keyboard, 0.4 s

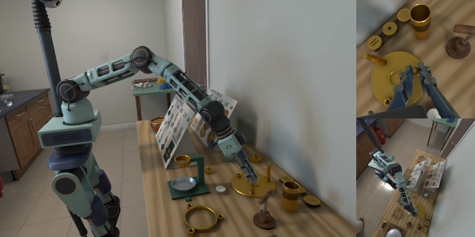R 245 484 745, 48 86 -18, -33 -1 -94, 15. Base. Camera 565, -2 31 95, 100 6 0

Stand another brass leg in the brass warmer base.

> f3 w1 j1 z21
